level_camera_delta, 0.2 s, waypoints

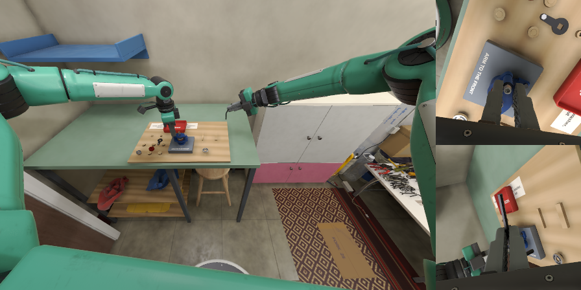R 59 358 620, -81 50 30, 47 87 -16, 4. L -209 431 529, 0 100 0, -28 0 96, 14. Camera 536, 0 70 72, 100 0 0

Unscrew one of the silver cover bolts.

R500500500500500500496 L501496500500528501500
